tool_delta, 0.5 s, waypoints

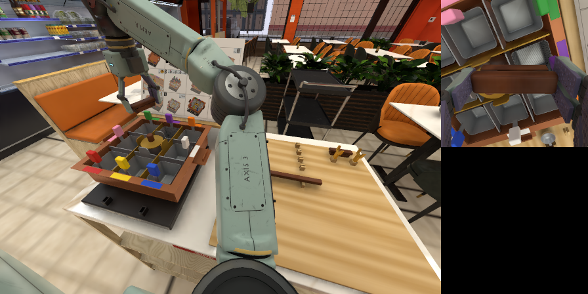R -252 204 455, -1 100 3, 58 -2 81, 82. Base. Camera 1344, 0 65 76, 100 0 0

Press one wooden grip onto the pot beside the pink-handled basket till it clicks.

R599406551503498465491
